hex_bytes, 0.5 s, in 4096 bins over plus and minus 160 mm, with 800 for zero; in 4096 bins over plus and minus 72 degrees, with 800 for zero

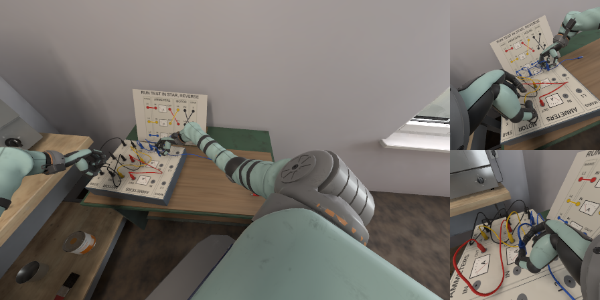R -285 562 451, -50 59 -64, -73 10 67, 3, tips 13 26 91, 17 45 92, 6 38 53. L -402 460 298, 38 93 1, 4 0 -100, 11, tips 14 -22 90, 14 -57 92, 6 -36 62. Base. Head -46 46. Camera 698, 4 75 66, 100 -5 0

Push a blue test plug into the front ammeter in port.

63195D6A373C815897FFF8008337E08027E47F3800800800800800800800800800DC0800800800800800800800800800800800800800800
